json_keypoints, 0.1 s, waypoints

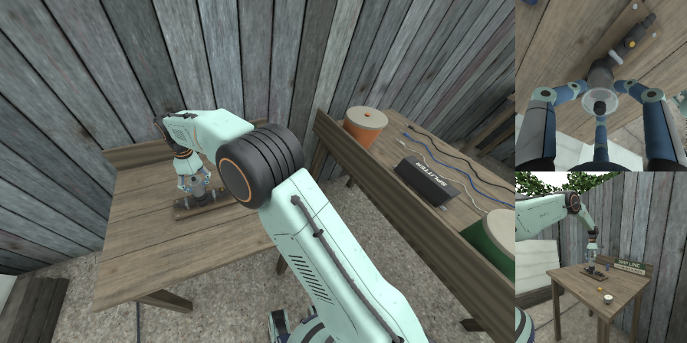R 495 391 149, -1 1 -100, -90 -44 0, 47, tips 0 -33 147, 26 15 147, -28 16 147. Base. Camera 50 202 700, 65 -7 -76, -10 -99 0
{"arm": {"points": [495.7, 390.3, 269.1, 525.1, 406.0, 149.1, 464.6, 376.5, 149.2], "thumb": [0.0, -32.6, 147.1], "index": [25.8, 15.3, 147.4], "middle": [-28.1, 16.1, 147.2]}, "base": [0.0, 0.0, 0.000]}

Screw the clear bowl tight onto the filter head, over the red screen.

{"arm": {"points": [495.7, 390.1, 268.1, 518.0, 402.1, 148.1, 471.8, 379.9, 148.2], "thumb": [0.0, -24.8, 144.0], "index": [14.3, 8.3, 142.4], "middle": [-16.7, 9.6, 142.6]}, "base": [-0.5, -0.3, 0.000]}
